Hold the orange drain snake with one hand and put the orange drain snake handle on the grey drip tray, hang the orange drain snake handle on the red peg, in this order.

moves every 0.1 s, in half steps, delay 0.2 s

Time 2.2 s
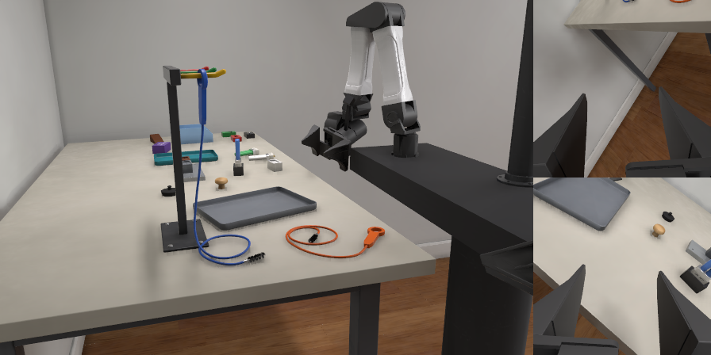C515 R529563549426537443432466565075 L560564375412537529545550574075

hold
R498498492505496505500 L497498507494506501500
R496496478511488512500 L495496515484518503500
R492494469516482517500 L493494524475526505500
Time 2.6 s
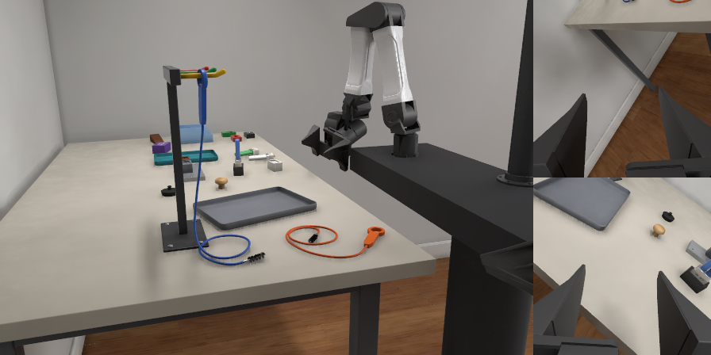C515 R529563549426536443432466565075 L560564375412537530546550574075

R491492465518480521500 L491496526471530506500
R491490463519480523500 L491496528469532506500
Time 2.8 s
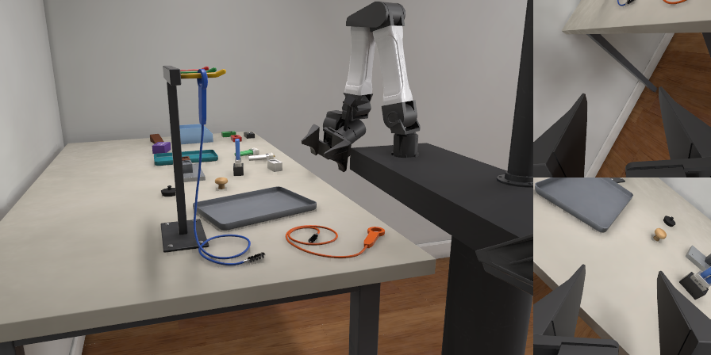C515 R528563547428536441431460561075 L559563377413537533549554568075

R490490461519480523500 L491496528470532504500
R490492461519480523500 L491496528471532506500
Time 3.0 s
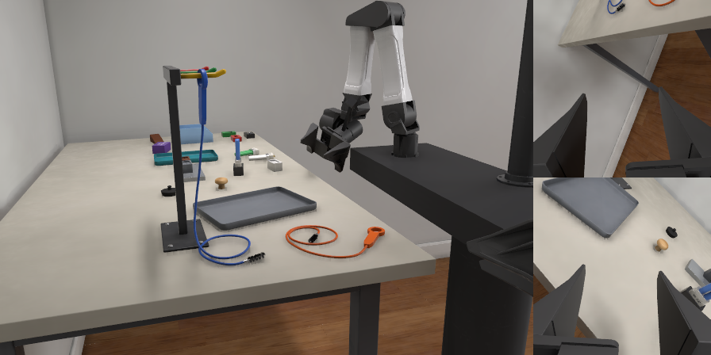C515 R528562543429535439430452553075 L558563379416539538554561558075

R491494463520480520500 L491498526471532506500
R491498465520480520500 L491500526471532508500
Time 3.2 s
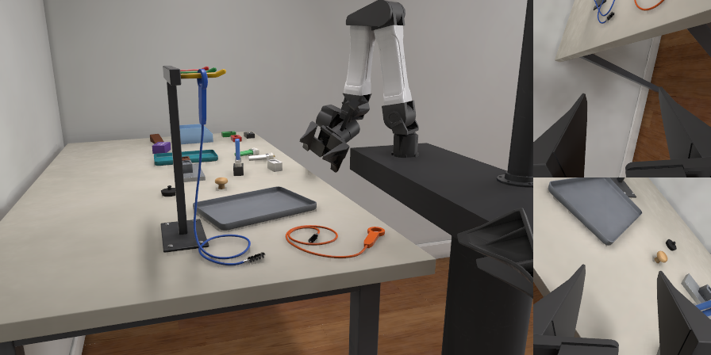C515 R527561539431533436431444546075 L557562382419541543558567546075

R491498463520480520500 L491500526471534510500
R491498463520480520500 L489498527471534510500
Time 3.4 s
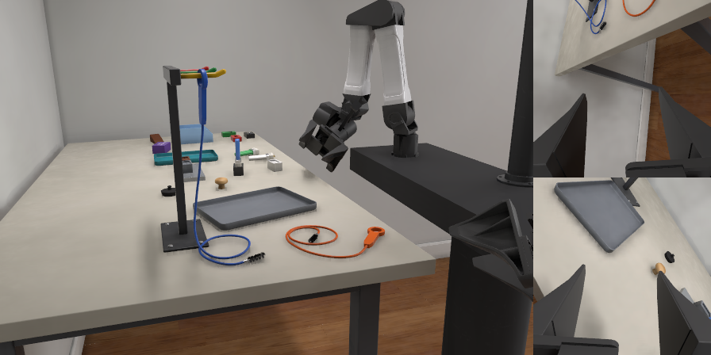C515 R526561536433533434432437538075 L556562385423543547561572533075

R493498463522480520500 L489498529471534510500
R493500463523480522500 L489498529473532509500
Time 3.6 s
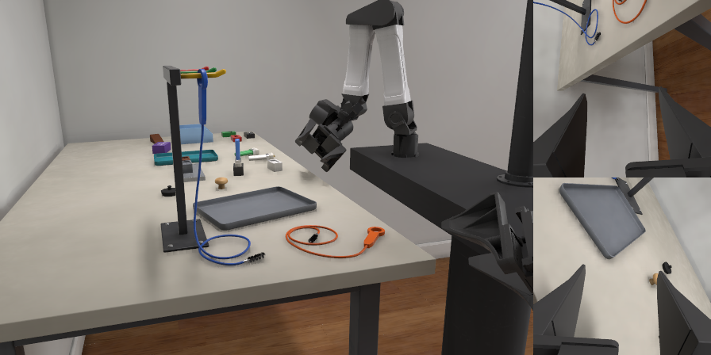C515 R525560533435532431434431529075 L556562387427545551561577520075

R491500463521480522460 L491500526474534511461
R489500464521480522460 L491500524474534513500
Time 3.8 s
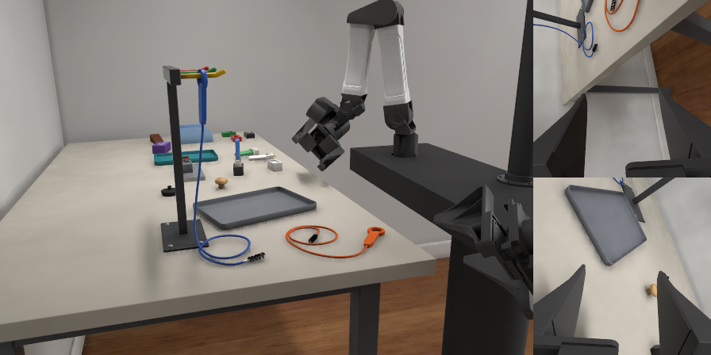C515 R524560529438533429437425521075 L554561390431547555560580507075

R489500464520480520461 L493500526474534513500
R491502465520480520500 L493500526476534513500
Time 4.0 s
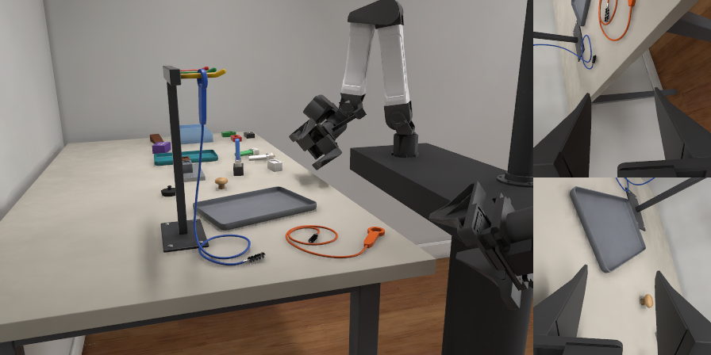C515 R524560525440533427442420512059 L553561392435549558556582494055

R491502465520480520500 L493500526476534513500
R493502465520480520500 L491500524478534515500
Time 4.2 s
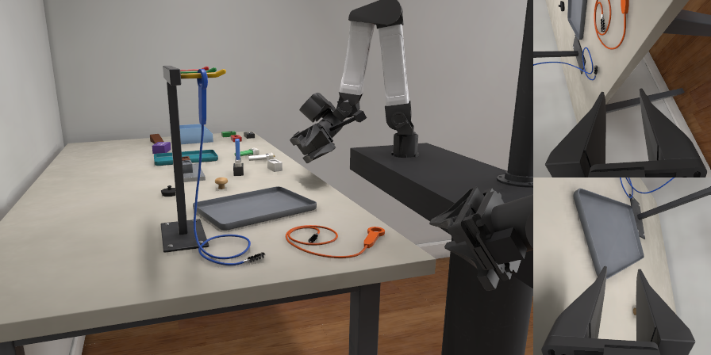C515 R523560522443534425447416503032 L553561395439551561551584482036

R493502467520480520500 L491502524478534515500
R493502467520480520500 L491502526478536515500
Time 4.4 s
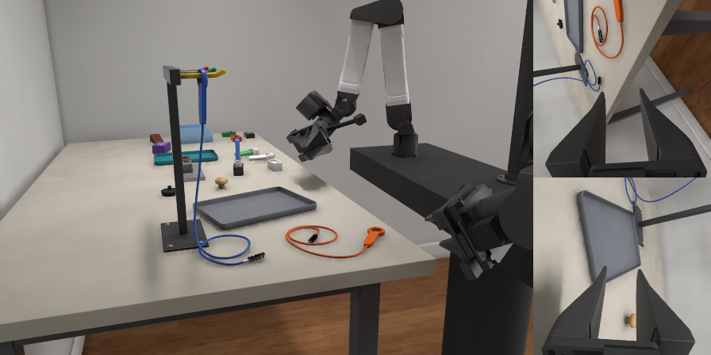C515 R522560519445534424453412494032 L552561397444553564545584470036

R493502465520480518500 L493502526478536515500
R493504465520482518500 L493502524479536516500
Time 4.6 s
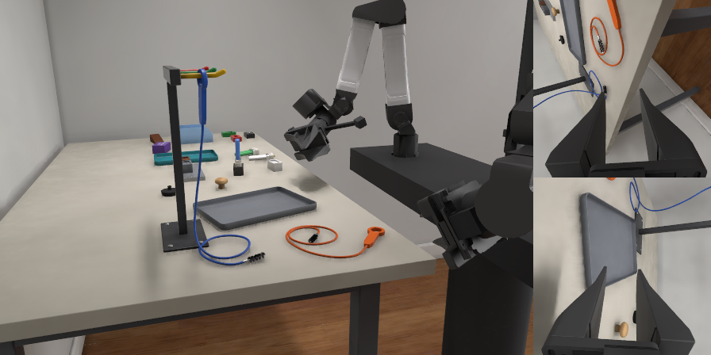C515 R521560516448535422459410486032 L551561399448554566537584460036

R493506465520482518500 L493504524481536516500
R495506466520480518500 L493504524481534516500
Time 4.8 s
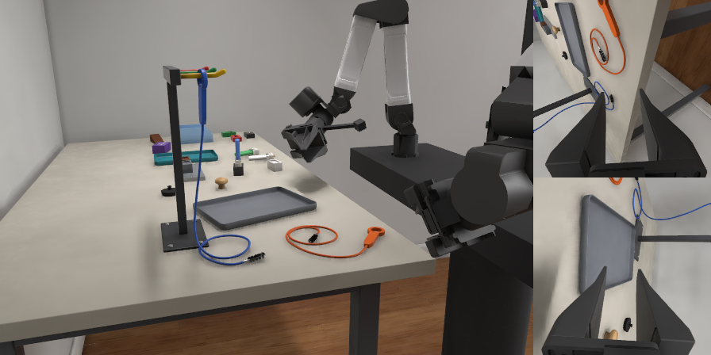C515 R520560513450537422464409480032 L550561401452556568530583453036

R493504467520480518500 L493504524481534516500
R493504467520480518500 L493502524483536516500
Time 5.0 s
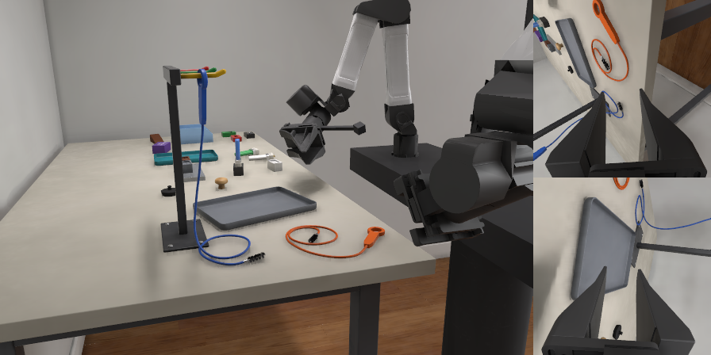C515 R520560509453539421473408471032 L549561404458558570517581443036

R493504467518482521500 L491502524483536518500
R493504467518482521500 L491504524483538518500
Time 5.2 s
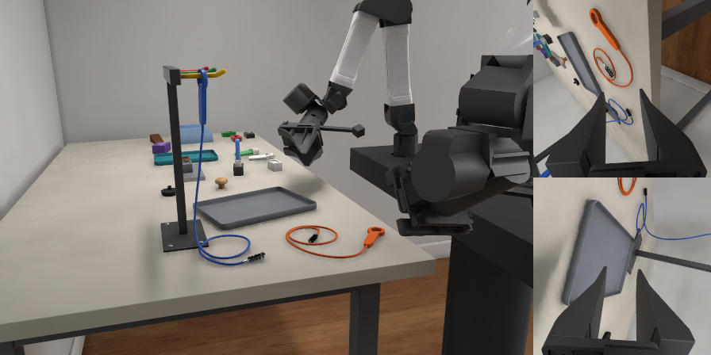C515 R519560506456541420481409464032 L549561406462560571506578438036

R493506467520480520500 L493506524483538518500
R491506467520480518500 L493506524485538517500
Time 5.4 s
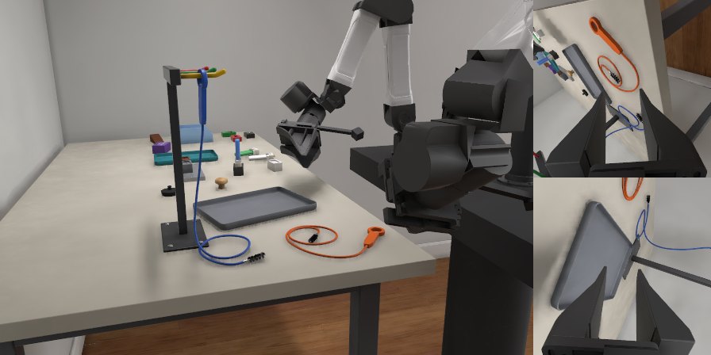C515 R518560503457542420489410458032 L548561409467561572494575434036

R491508467520480518500 L492506522485536519500
R491508467520482518500 L490506522485538519500
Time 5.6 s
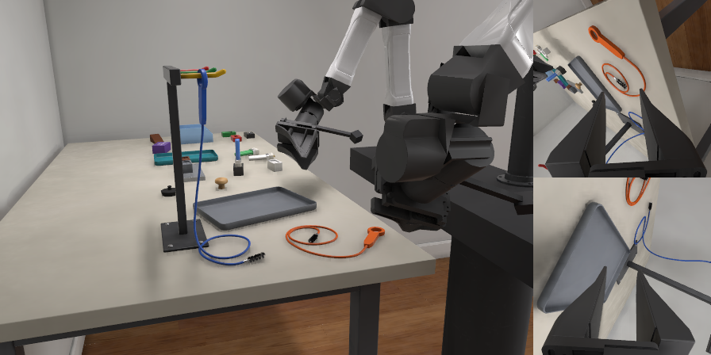C515 R518561499460545420498412452032 L547562411472563572482571432036

R491508467520482518500 L490506522487538519500
R491508467520482518500 L493508524487538519500
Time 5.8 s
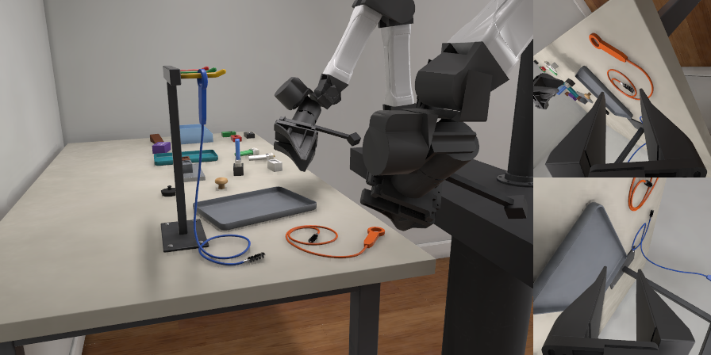C515 R517561496462547420507415447032 L546562413476564573469566432036

R492508469518480519500 L493508524487538519500
R494508469518480519500 L492508522489538518500
